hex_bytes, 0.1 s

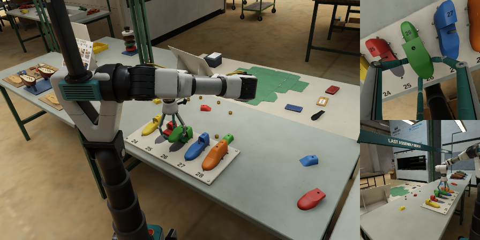R -115 869 1132, 0 100 -2, -5 -2 -100, 67, tips 0 -38 199, 37 21 199, -33 20 199. Base. Camera 954, -5 57 82, 100 10 0

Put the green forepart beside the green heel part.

7FA80181E800800800B418007F28017EF8027FD800800800800800800
